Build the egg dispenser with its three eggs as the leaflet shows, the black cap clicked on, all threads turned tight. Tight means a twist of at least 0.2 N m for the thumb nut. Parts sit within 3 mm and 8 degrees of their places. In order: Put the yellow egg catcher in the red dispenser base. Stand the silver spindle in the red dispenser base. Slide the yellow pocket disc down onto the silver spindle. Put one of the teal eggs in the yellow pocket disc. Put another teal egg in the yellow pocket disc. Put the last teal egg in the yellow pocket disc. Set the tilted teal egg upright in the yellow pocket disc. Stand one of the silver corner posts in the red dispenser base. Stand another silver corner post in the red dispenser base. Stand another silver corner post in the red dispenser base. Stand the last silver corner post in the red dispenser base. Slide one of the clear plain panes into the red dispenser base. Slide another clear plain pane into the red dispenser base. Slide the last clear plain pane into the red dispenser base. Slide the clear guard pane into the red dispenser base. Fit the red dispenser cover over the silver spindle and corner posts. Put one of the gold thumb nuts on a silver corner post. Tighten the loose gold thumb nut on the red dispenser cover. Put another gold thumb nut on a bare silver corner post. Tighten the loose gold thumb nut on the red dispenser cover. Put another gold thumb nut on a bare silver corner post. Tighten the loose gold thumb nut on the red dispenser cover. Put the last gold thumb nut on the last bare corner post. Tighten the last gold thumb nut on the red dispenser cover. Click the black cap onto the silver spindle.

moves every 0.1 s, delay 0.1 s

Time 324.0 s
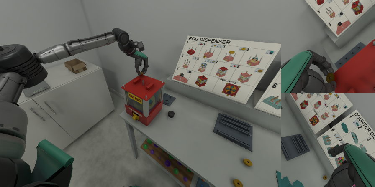C541 R643556274499600499515501599096t515488623i524606624m506606626r490541566l478539560e619535175 L496569379497600498424497435018t516472624i524440625m506438624r490458556l478458551e415526311 E525534

L502501500498553498500e533507515
L503501500498555498500t498486497i499503499m499503499
L503500499498549498500t499494499i500502500m500502500
L503500499499537498500t499500500i500501500m500499500
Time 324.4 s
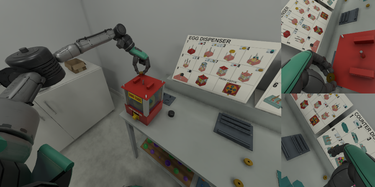C541 R643555274499600499515501599096t515488623i524606624m506606626r490541566l478539560e619534175 L496568378498600498400498506018t517472624i524439625m506439624r490457555l478458551e427529316 E525534

L503500499499529499500t499501500i500499500
L503501499499526500500t499501500i500498500m500497500
L502500499499520501500t499501499i500497499m500497500
L502500499499502501500i500498500
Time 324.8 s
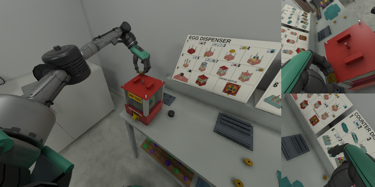C541 R643555274499600499515501599096t515488623i524606624m506606626r490541566l478539560e619534175 L496568378499600499414500551023t518476625i524438625m506438624r490457555l478458551e446529319 E525534

L501500499500484501500
L499500498500476500500e453500498
L499499498500475500500
L500499500500466501500t500497500
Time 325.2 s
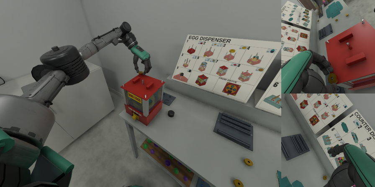C541 R642555274499600499515501599096t515488623i524606624m506606626r490541566l478539560e618534175 L496568378498600498410499543027t517478624i524436625m506435624r490457555l478458551e440529319 E525534

L500500501501453501500t500497500
L499499501501447500500e450494483
L499498500502448500500t501497500
L500499500502449500500
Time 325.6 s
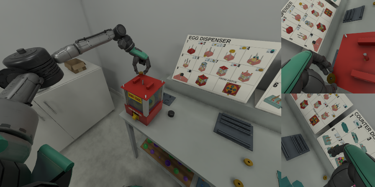C541 R643555274499600499515502599096t515488623i524606624m506606626r490541566l478539560e619534175 L496568379498600498402497479026t516477624i524436625m506435624r490457555l478458551e420528313 E525534

L500499500501450500500t502498500e486485491
L500499500501449501500
L500499500501447502500
L499500500501446502500t498498500i500502500m500501501r500503510l501503508
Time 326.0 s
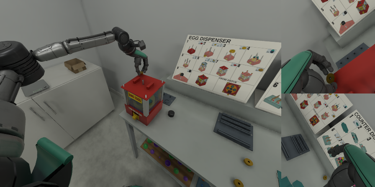C541 R643555274499600499515501599096t515488623i524606624m506606626r490541566l478539560e619534175 L496568378499600497442497418025t517475624i524436625m506435624r490457555l478458551e414522310 E525534

L498499501502444502500i499501500m500499501l501503509e530486510
L498499501502442503500t498494499i499503500m500502500l501501506
L499499500501441503500t500488497i499506498m500505498r500500499l500499499
L499499499501446503500t501485496i499508498m500507497l501500497e549493510
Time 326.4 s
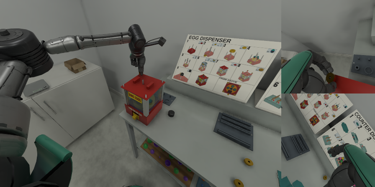C541 R643555274499600499515501599096t515488623i524606624m506606626r490541566l478539560e619534175 L495568378500600498519498402022t516473624i523437625m506435625r490460565l479461559e425517313 E525534

L499499500500484502500l501500497
L500499501500528501500i499507498r500500497l501499498
L499499501499552499500t503490497i499506498m499505498l500500498e457506490
L500499501499557499500t503487497i499506498m499505498r500499497l500500498
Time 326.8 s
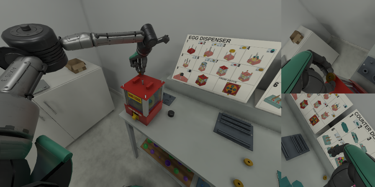C541 R642555274499600499515501599096t515488623i524606624m506606626r490541566l478539560e618534175 L495568378499600498542498409018t514471624i524439625m506437624r490460562l479460555e430517315 E525534

L501500501499557499500i499507498r500499497l500500498
L502500501499556499500t500486497l500499498e472512491
L502499501499554498500t500486496r500499498
L502500501499552498500
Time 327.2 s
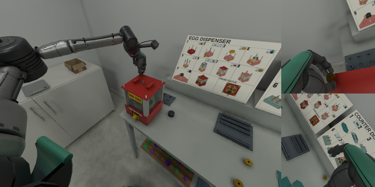C541 R643555274499600499515501599096t515488623i524606624m506606626r490541566l478539560e619534175 L495569378498600497462497408018t516472624i524439625m505438624r490459558l479460553e416521310 E525534

L502500501499551498500m501503499r500499498l500499499
L503499501499551498500
L503500501499552498500
L503500500498554498500
